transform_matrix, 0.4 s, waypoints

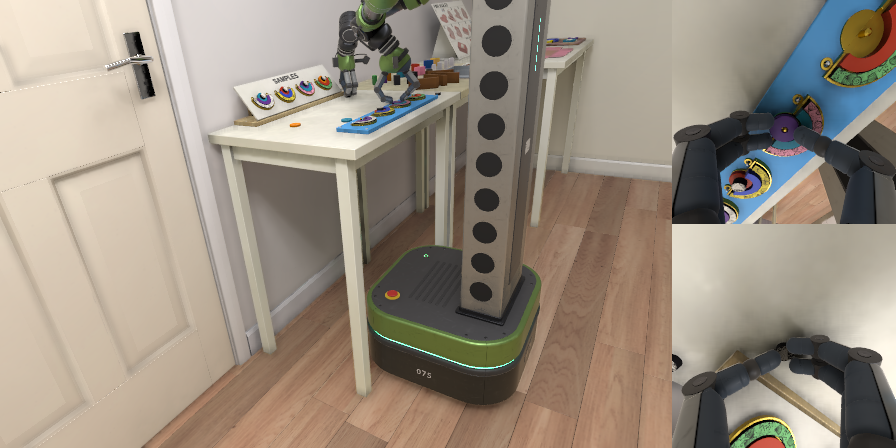R 473 -197 805, 0 1 -100, -77 64 0, 6, tips 0 -12 128, 12 11 131, -12 12 131. L 207 -45 821, -1 0 -100, -87 -49 1, 19, tips 0 18 129, 12 -18 131, -12 -19 131. Base. Camera -400 1168 1087, 53 -73 -44, -83 -55 -9
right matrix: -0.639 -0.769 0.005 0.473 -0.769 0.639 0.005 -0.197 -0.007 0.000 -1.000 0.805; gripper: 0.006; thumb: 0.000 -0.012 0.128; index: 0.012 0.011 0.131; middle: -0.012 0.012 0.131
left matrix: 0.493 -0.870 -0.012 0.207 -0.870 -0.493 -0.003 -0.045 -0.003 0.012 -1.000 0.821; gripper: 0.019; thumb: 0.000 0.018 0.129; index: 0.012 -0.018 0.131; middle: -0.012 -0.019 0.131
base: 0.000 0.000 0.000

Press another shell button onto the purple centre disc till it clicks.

right matrix: -0.647 -0.763 0.002 0.466 -0.763 0.647 0.006 -0.193 -0.006 0.002 -1.000 0.834; gripper: 0.000; thumb: 0.000 -0.003 0.123; index: 0.012 0.003 0.127; middle: -0.012 0.004 0.127
left matrix: 0.492 -0.870 -0.012 0.207 -0.870 -0.492 -0.003 -0.044 -0.003 0.012 -1.000 0.829; gripper: 0.024; thumb: 0.000 0.021 0.129; index: 0.012 -0.021 0.131; middle: -0.012 -0.022 0.131
